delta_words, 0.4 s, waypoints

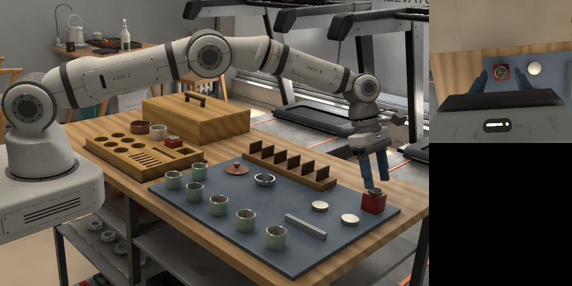R 402 462 993, 23 94 -25, -75 1 -66, 60. Base. Camera 554, 1 35 94, 100 -2 0

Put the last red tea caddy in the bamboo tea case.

R left 1 down 37 near 1 tipaway 0 close 8
